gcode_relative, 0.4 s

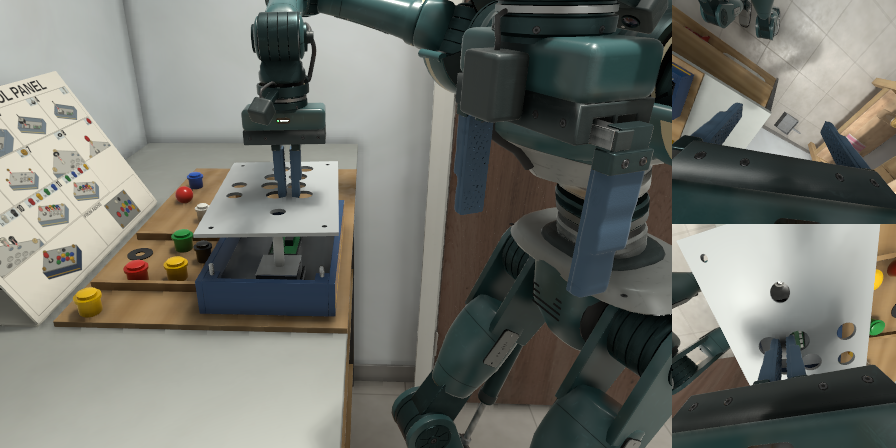R 387 -147 134, -1 0 -100, 95 -33 -1, 8. L 335 289 256, 0 0 -100, 0 100 0, 110. Base. Camera 546 537 401, -29 -86 -42, -95 32 -1

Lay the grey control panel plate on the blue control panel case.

T1 G91 G1 X2.6 Y10.8 Z-2.1 A0.1 B0.0 C-2.5 S0.0
